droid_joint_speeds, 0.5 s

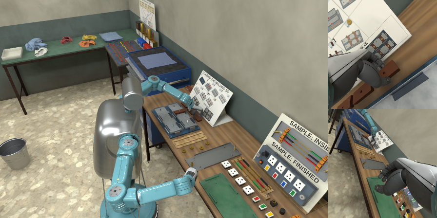R joints 100 106 -74 105 137 -72 -58, 392 -437 192, 15 21 -97, 55 79 26, 22, tips 15 29 124, 22 65 125, 4 65 125. L joints 104 51 -105 95 53 -59 72, 629 306 15, 0 0 -100, -97 -25 0, 30, tips 15 -24 124, 21 -68 125, 4 -69 125. Torso joints 206. Base. Camera 173 -1203 1198, 10 81 -57, 99 -15 -4

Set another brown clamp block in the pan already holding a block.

[0.01, 0.00, 0.01, 0.00, 0.00, -0.01, 0.01, 0.77, 0.000, 0.000, 0.000, 0.000, 0.000, 0.000, 0.000, 0.000, 0.000, 0.21, 0.10, 0.07, 0.12, 0.24, -0.09, -0.31, 0.85, 0.000, 0.000, 0.000, 0.000, 0.000, 0.000, 0.000, 0.000, 0.000, -0.004, 0.000, 0.000, 0.000]
